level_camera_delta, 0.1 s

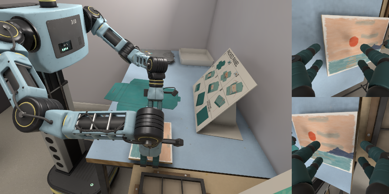R 31 464 371, 7 90 42, -9 43 -90, 75, tips 19 -46 131, 19 45 131, -19 45 131, -19 -45 131. L 48 463 533, -2 91 -42, -9 -42 -90, 75, tips 19 45 131, 19 -46 131, -19 -45 131, -19 45 131. Base. Camera 532, 1 56 83, 100 -3 0

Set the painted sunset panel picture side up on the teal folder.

R501513506500499503501t500500499i500500500m500500500r500500500 L499514495500501503500t500500500i500500500m500500500r500500500 B500500500
